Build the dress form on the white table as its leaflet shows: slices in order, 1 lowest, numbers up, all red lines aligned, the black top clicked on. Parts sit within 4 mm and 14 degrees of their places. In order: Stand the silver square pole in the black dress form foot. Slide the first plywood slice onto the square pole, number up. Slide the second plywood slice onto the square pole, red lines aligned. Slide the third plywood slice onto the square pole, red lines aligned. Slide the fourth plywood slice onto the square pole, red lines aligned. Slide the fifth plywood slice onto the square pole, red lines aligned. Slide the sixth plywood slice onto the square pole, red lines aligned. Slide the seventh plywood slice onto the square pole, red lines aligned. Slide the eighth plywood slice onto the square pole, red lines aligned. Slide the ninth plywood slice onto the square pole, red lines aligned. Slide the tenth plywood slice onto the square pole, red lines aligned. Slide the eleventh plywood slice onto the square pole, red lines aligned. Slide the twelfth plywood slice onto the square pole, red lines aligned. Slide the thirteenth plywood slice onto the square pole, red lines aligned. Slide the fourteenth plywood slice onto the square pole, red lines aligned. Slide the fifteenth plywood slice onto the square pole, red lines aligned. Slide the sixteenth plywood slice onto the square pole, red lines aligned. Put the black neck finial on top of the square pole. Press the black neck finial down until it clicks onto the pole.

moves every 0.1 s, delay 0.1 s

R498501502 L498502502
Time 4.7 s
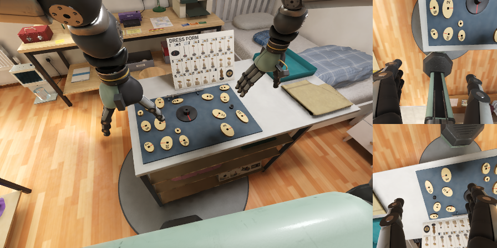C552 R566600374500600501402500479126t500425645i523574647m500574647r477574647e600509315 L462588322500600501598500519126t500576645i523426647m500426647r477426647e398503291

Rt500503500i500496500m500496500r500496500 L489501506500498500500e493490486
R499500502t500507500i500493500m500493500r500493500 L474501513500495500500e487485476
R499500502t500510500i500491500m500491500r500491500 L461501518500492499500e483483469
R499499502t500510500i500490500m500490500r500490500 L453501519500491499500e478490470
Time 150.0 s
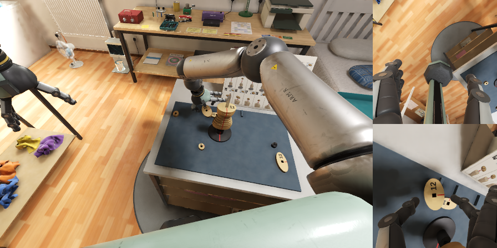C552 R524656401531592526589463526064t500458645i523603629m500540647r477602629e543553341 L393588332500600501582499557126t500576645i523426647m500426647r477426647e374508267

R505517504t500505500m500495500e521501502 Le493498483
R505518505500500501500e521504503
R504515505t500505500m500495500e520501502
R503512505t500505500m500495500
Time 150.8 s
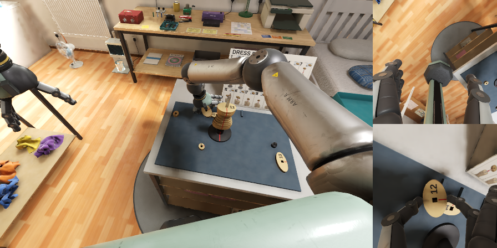C552 R526662402529592526590465526048t500466645i523603629m500532647r477602629e546560342 L393588332500600501582499557126t500576645i523426647m500426647r477426647e374508267

R503504504t500503500i500499500m500494499r500499501
R503487503500502500500t500506499i500496503m500489497r500495504
R502467503501506501500t500507499i500494505r500494505
R500450504503516505500t500507499i500494505m500491498r500494505
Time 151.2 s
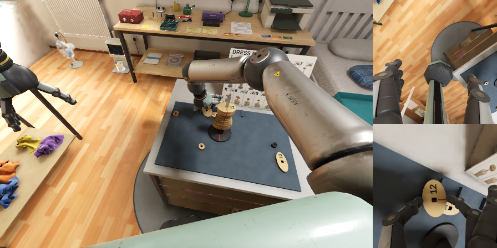C552 R526657401528592525591465524038t500469645i523600631m500525645r477599632e548555342 L393588332500600501582500557126t500576645i523426647m500426647r477426647e374508266

R500447502503527508500t500507499i500494505m500494499r500494505
R501447503504533510500t500500501i500506495m500503502r500506495e518453497
R500469504502523507500t500501501m500501502e514462496
Rt500503501m500499502
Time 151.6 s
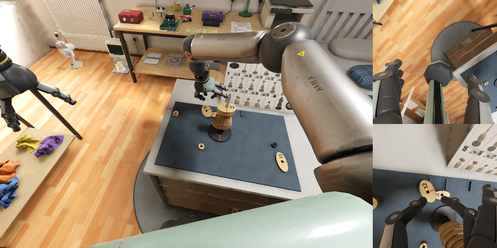C552 R526634402526594521596476487030t500474644i523599633m500521645r477598633e551542342 L393588332500600501582499557126t500576645i523426647m500426647r477426647e374508267

Ri500502498
Rt500505500m500496500
Rt500505500m500495500
R500502503500500500500t500505500m500495500
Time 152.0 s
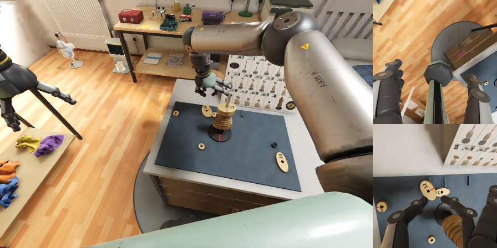C552 R526634402526595519596477484023t500478645i523602629m500519647r477602629e551542341 L393588332500600501582500557126t500576645i523426647m500426647r477426647e374508266

Rt500505500m500495500 L500501502
Rt500505500m500495500
Rt500505500m500495500
Rt500505500m500495500
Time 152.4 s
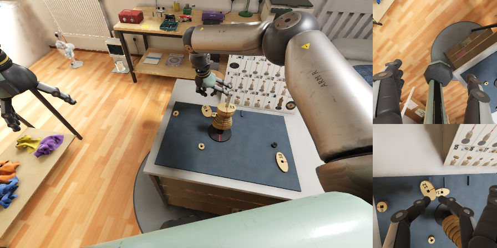C552 R526634402526595520596477484011t500483645i523602629m500513647r477602629e551542342 L393588332500600501582499557126t500576645i523426647m500426647r477426647e374508267

Rt500505500m500495500
Rt500505500m500495500
Rt500502500m500498500
R498504506500502501500t500496500m500506500
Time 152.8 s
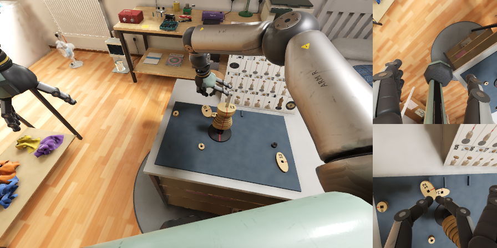C552 R526634402526595520596477484002t500488645i523602629m500508647r477602629e551542342 L393588332500600501582500557126t500576645i523426647m500426647r477426647e374508267

R495508512501506501500t500492500m500511500
R493510514502513503500t500489500m500513500
R493510513504520504500t500488500m500513500
R495509511506526506500t500487500m500512500
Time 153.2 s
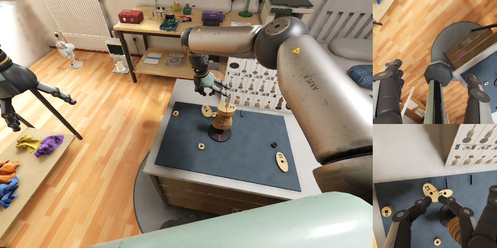C552 R524636405525595519594481470019t500481645i523602629m500518647r477602629e545546342 L393588332500600501582500557126t500576645i523426647m500426647r477426647e374508267

R497509509508531507500t500487500m500512500e510494501
R499508509508535507500t500487500m500512500e512490500
R498508507508535508500t500488500m500512500e514492501 L501501502
R498509506508535508500t500488500m500511500e516491501
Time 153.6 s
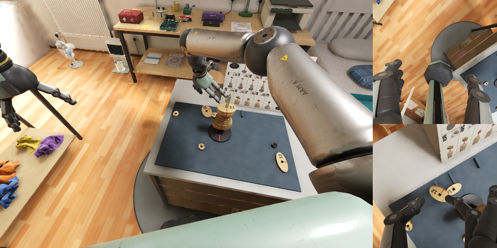C552 R523638407524595518570496429048t500467645i523602629m500532647r477602629e542549341 L393588332500600501582500557126t500576645i523426647m500426647r477426647e374508267

R499508506507535507500t500488500m500511500
R499509505507536507500t500487500m500512500
R499508506507536507500t500487500m500512500e516490502
R499508506507536507500t500487500m500512500e518489503
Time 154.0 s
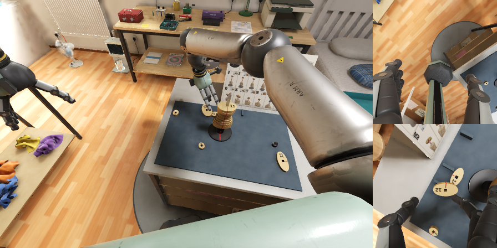C552 R522639407523596517531510405072t500455645i523602629m500544647r477602629e542550341 L393586332500600501582499557126t500576645i523426647m500426647r477426647e374507266

R499509505507535507500m500509500e519489502
R500511504506535507500e521491503
R500508505506535507500e521490503
R500508505506536506500e518489503
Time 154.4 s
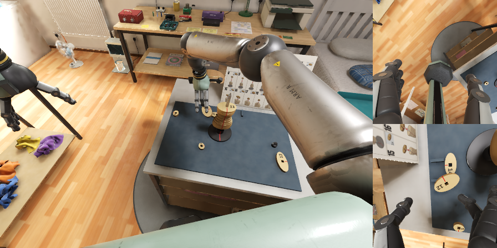C552 R522643407520597516471521407096t500443645i523602629m500556647r477602629e541553341 L393588332500600501582499557126t500576645i523426647m500426647r477426647e374507267

R500510504506537506500e519491504
R500510503506536506500e522489504
R500508504506536506500e522490503
R501509503506536506500e524490503
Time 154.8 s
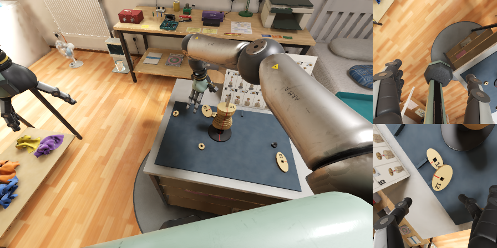C552 R522645407519597514426524438097t500442645i523602629m500557647r477602629e541555341 L393588332500600501582499557126t500576645i523426647m500426647r477426647e374508267

R501509504506536506500e524490503
R500508504505536506500e522490504
R500509502505536506500e522490503
R501508502505536505500e523489504
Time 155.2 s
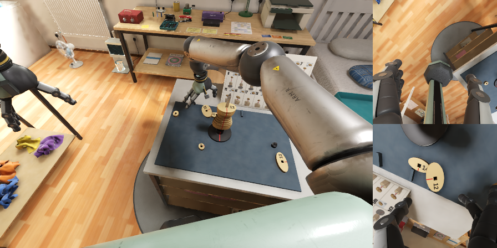C552 R522646406518598513404520481097t500442645i523602629m500557647r477602629e542555341 L393587332500600501582499557126t500576645i523426647m500426647r477426647e374507267

R501507504505536506500e524488504
R500511502504535506500e524490503
R500508503505536505500e524490503
R501509502504536504500e522492503
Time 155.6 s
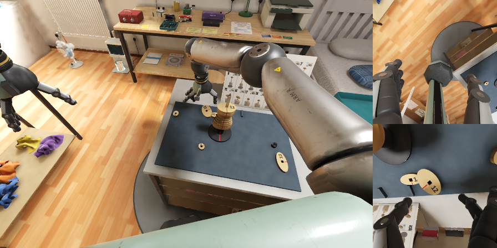C552 R522649405516598512409510541097t500442645i523602629m500557647r477602629e544557341 L393588332500600501582499557126t500576645i523426647m500426647r477426647e374508267

R502509502504537505500e524492503 Le493498483
R502509502504536505500e525490503
R502509502504534504500e525489502
R501512499503529504500e527493502 Le492501483
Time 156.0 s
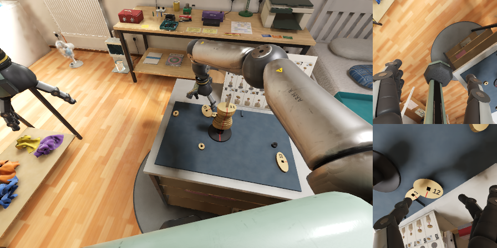C552 R523651404515598510443500582097t500442645i523602629m500557647r477602629e545558342 L393587332500600501582500557126t500576645i523426647m500426647r477426647e374508266

R501511499502524503500
R502511499502517502500
R503515496500508501500
R502510499500503500500
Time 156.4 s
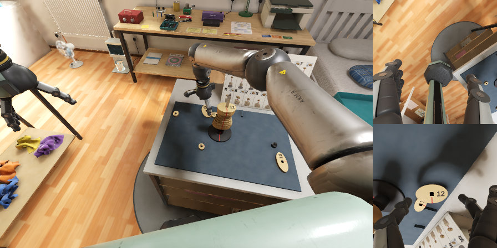C552 R524655401514599509471495596097t500442645i523602629m500557647r477602629e549560342 L393588332500600501582500557126t500576645i523426647m500426647r477426647e374508267

hold
hold
R500505504t500501500m500501500
R502512505t500505500m500498500
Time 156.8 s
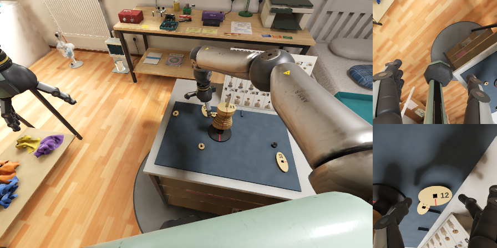C552 R524656400514599509473495596097t500442645i523602629m500557647r477602629e550561342 L393588332500600501582499557126t500576645i523426647m500426647r477426647e374508267

R505518506500499500500t500505500m500496500
R506519506
R505516506m500496500
R503512506m500496500
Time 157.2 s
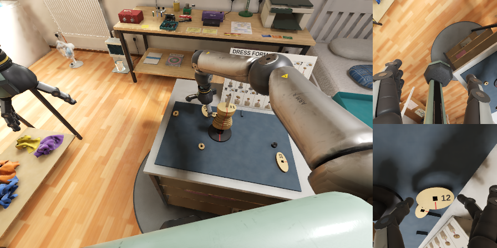C552 R526661401514599510472494596090t500446645i523602629m500554647r477602629e550563342 L393588332500600501582499557126t500576645i523426647m500426647r477426647e374508267

R502510505t500501500m500496500
R501507505t500502500m500496500
Rt500503500m500496500
Rt500504500m500496500
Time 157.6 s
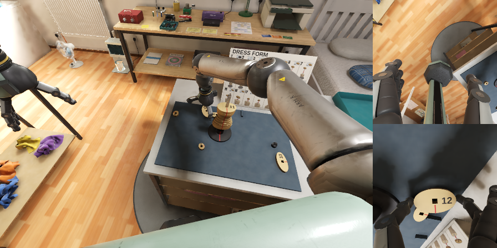C552 R527663401514599510472494596084t500447645i523602629m500550647r477602629e550565341 L393588332500600501582500557126t500576645i523426647m500426647r477426647e374508267

Rt500501500m500498500
Rt500504500i500497503m500492500r500496503
R500501505499499500500t500506500i500494505m500489500r500494505
R500485507499496499500i500494505m500490500r500494505
R500467511499492499500t500508500i500494505m500489500r500494505
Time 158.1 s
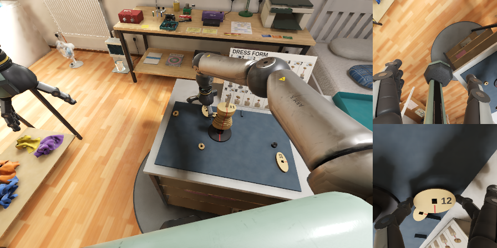C552 R527660402514599510469495595081t500448645i523598633m500548647r477597633e550563341 L393588332500600501582500557126t500576645i523426647m500426647r477426647e374508266

R499460520497479498500i500494505r500494505
R499462527495465497500i500493505r500493505e502463502
R499468527494456496500r500493504e500463500
R500473523494453495500i500496502r500493504
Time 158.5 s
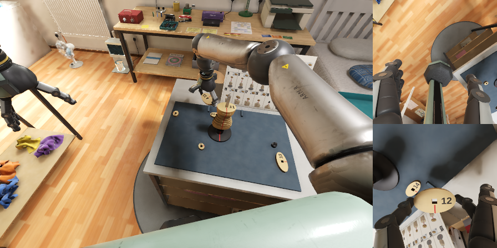C552 R526644409512599512436499577081t500449645i523591639m500548647r477591638e547555342 L393588332500600501582500557126t500576645i523426647m500426647r477426647e373508267

R501474516494453495500i500495503r500493504
R503472510494453495500i500494503r500493504
R503471506495452495500i500494503r500493503
R503471503495452495500
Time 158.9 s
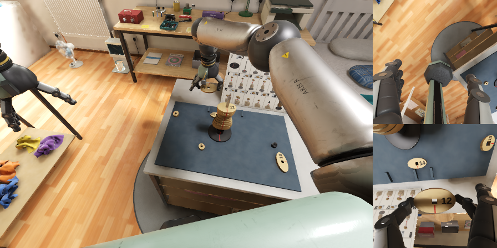C552 R527629413510599513401509506081t500449645i523584642m500548647r477581644e546542341 L393588332500600501582500557126t500576645i523426647m500426647r477426647e374508267

R502470501495452494500i500495502r500497501e532456493
R502470500495452494500
R502469498496452494500
R503470496496452494500e532459488
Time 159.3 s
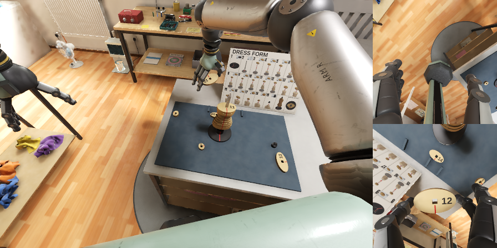C552 R527615411508599515423516438081t500449645i523579644m500548647r477578644e551529339 L393588332500600501582500557126t500576645i523426647m500426647r477426647e374508267

R503470494496452494500e533461486
R503471493497452494500e532463486
R504472490497451493500e534461482
R505475487497452493500e536464480
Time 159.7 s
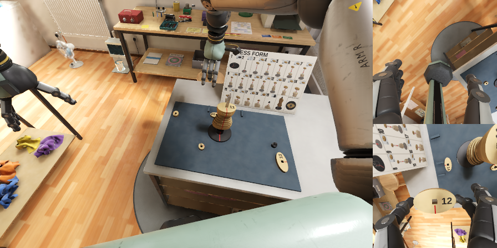C552 R528601406506598517487518402081t500449645i523579644m500548647r477578645e558518335 L393588332500600501582500557126t500576645i523426647m500426647r477426647e373508267

R507477482497452493500e540466478
R509482478497451492500
R510488475498452492500e544472475
R511495472498452493500e548479476
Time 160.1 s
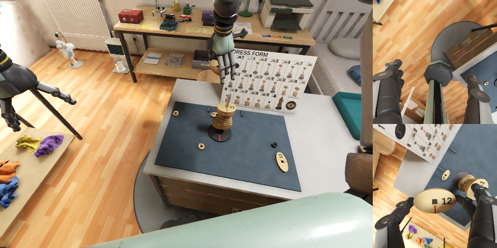C552 R531592396504598519557513419081t500449645i523579644m500548647r477578645e570508329 L393588332500600501582499557126t500576645i523426647m500426647r477426647e374508267

R512501470498452493500e549484475
R512507468498454492500e549492476
R513513463499461493500
R515517460499470495500
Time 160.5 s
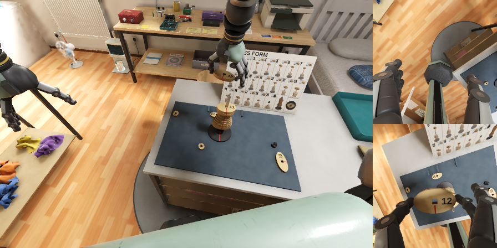C552 R537594380502598520596504472081t500449645i523579644m500548647r477578645e586507322 L393588332500600501582500557126t500576645i523426647m500426647r477426647e373508267

R512515467499483497500
R509511477499494499500
R504506489
hold
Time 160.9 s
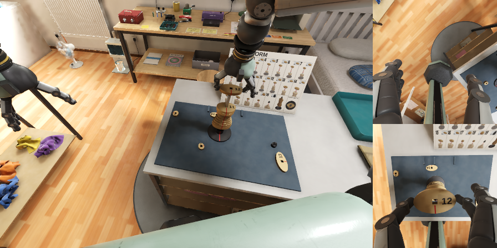C552 R541598369501598521599502488081t500449645i523579644m500548647r477578645e595508319 L393588332500600501582500557126t500576645i523426647m500426647r477426647e373508267

R499502502
hold
R500502502499500500500
R500503502499498498500
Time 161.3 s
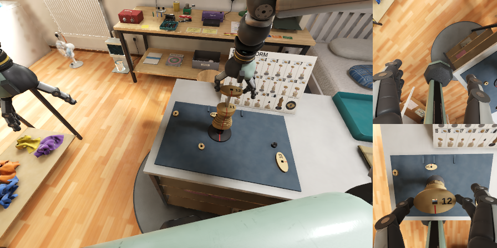C552 R541599369501598520599501488081t500449645i523579644m500548647r477578645e595508319 L393588332500600501582500557126t500576645i523426647m500426647r477426647e373508267

R499505503499496497500
R498506503
R499507503
R500507502
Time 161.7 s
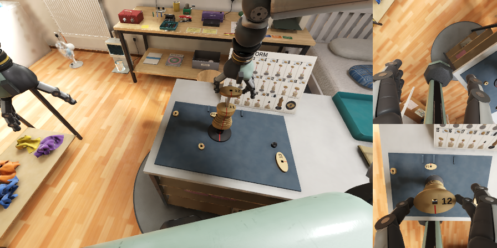C552 R540601369503598519600498491081t500449645i523579644m500548647r477578645e593508320 L393588332500600501582500557126t500576645i523426647m500426647r477426647e374508267

R500506502
R500506502
R500506502
R500506502
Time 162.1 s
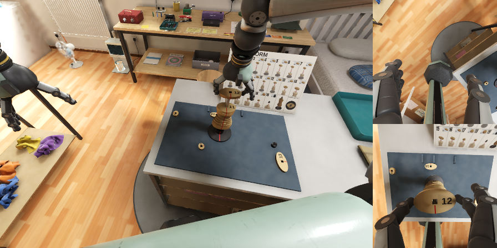C552 R540603369503598520600499491081t500449645i523579644m500548647r477578645e593509321 L393588332500600501582500557126t500576645i523426647m500426647r477426647e373508267

R500506502
R500505501
hold
hold
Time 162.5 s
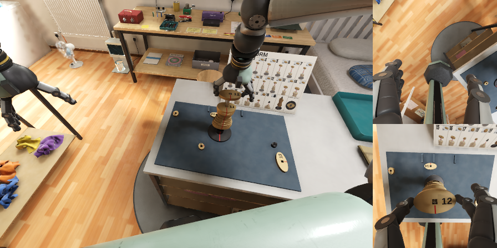C552 R540604369503598520600499491081t500449645i523579644m500548647r477578645e593510321 L393588332500600501582500557126t500576645i523426647m500426647r477426647e373508267

R499501502
hold
hold
hold
R499501502
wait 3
R500512502
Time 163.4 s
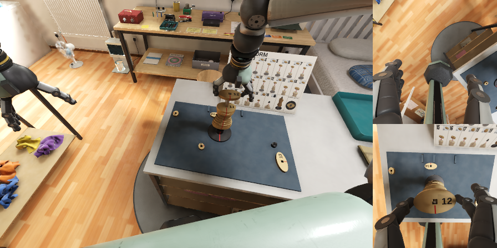C552 R540604369503598520600499491081t500449645i523579644m500548647r477578645e593510321 L393588332500600501582500557126t500576645i523426647m500426647r477426647e373508267

R501523501e515512499
R501529501
R501529502
R500524502
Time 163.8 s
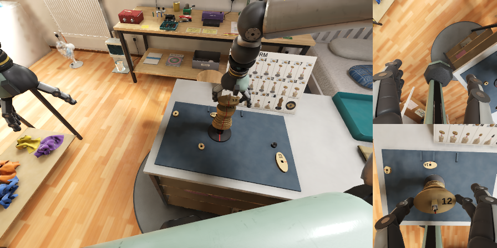C552 R540615369503598519600499491081t500449645i523579644m500548647r477578645e594517325 L393588332500600501582500557126t500576645i523426647m500426647r477426647e373508267

R499515502e512506496
R499508502e512503494
Re512498492
hold
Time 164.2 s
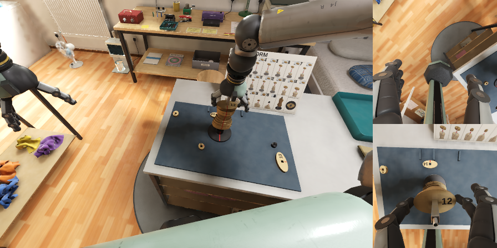C552 R540618369503598520600499491081t500449645i523579644m500548647r477578645e594520326 L393588332500600501582500557126t500576645i523426647m500426647r477426647e373508267

hold
Rt500506500i500499501m500492499
R500502503t500502500i500499500m500497500
Rt500499500i500500499m500501500
Ri500501500
Rt500499500i500501500
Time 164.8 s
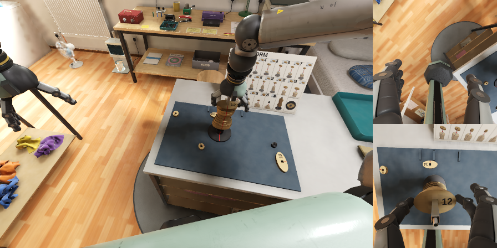C552 R540618369503598520600499491083t500448645i523579644m500549647r477578645e594520326 L393588332500600501582500557126t500576645i523426647m500426647r477426647e373508267

R500500499
R499492485
R498484469
R503482457498500500500
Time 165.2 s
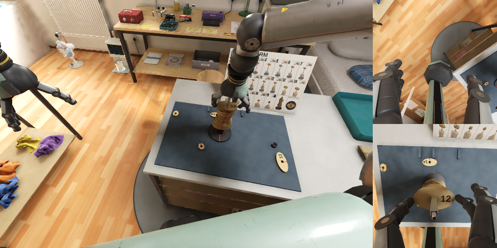C552 R540614362503598520600499491083t500448645i523579644m500549647r477578645e597518323 L393588332500600501582500557126t500576645i523426647m500426647r477426647e373508267

R512488454496500500500t500496500i500511494m500504500r500511494
R525502460494500501500t500495500i500514492m500506500r500514492
R538517469492500501500t500495500i500514492r500517490e547514466
R546528479492500501500i500512492r500514491e548523464
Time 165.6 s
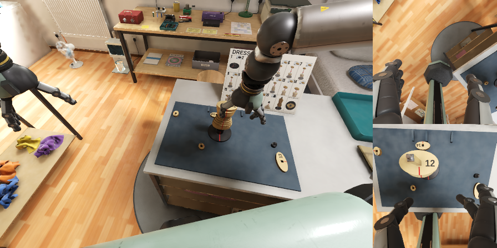C552 R551614344502599513600499491092t500444645i523592638m500554647r477592637e611520314 L393588333500600501582499557126t500576645i523426647m500426647r477426647e374508268

R547532486492500501500i500510492r500510493
R548534487492499501500t500500499i500507494r500505495
R548534487493499500500t500501500
R547535487493500500500r500502498
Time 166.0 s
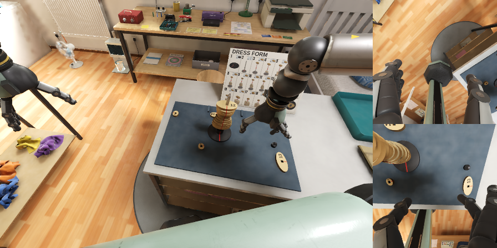C552 R571628338500600503600500492094t500443645i523601630m500555647r477599632e626534302 L393588332500600501582500557126t500576645i523426647m500426647r477426647e373508267

R547535488493500501500e533547454
R545536489493500501500e529548455
R546537488493500500500e523540456
R543537489495500500500
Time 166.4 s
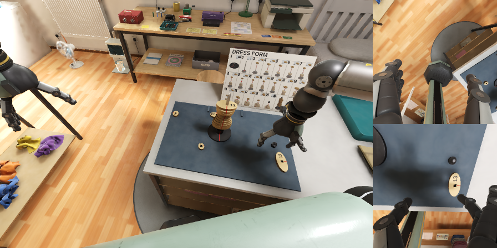C552 R589641332499600493600500492094t500443645i523602630m500555647r477600631e633546293 L393588333500600501582500557126t500576645i523426647m500426647r477426647e373508267

R536536491497500500500r500503497
R525531493
R514524497
R506513500
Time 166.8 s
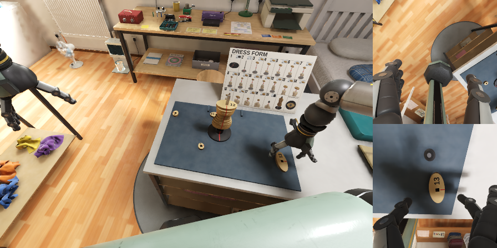C552 R604655328499599490600500492094t500443645i523602630m500555647r477600631e636553286 L393587333500600501582500557126t500576645i523426647m500426647r477426647e373508267

R501505501
hold
hold
R499504501t500502500m500499500r500502498
R499506501t500505500m500496500
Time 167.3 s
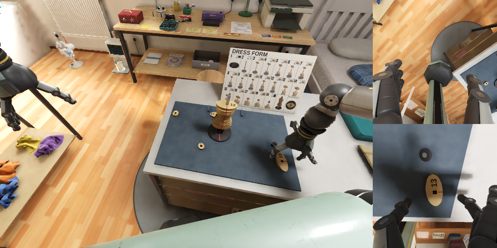C552 R604656328499599490600500492094t500443645i523602630m500555647r477600631e637553285 L393587333500600501582500557126t500576645i523426647m500426647r477426647e373508267

R499507502
R499507502t500504500m500496500
R498507501m500496500r500503497
R498506501t500502500m500496500
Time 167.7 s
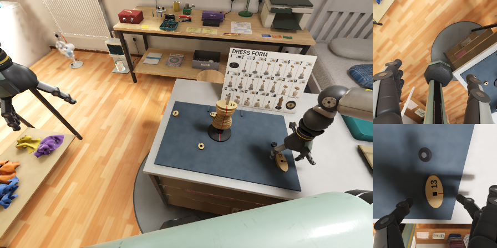C552 R604658328499599490600500492086t500447645i523602630m500551647r477599632e636553286 L393587333500600501582500557126t500576645i523426647m500426647r477426647e373508267

R499506501t500503500m500496500
R500506502t500503500m500495500
R499506502t500504500
R499505501m500495500
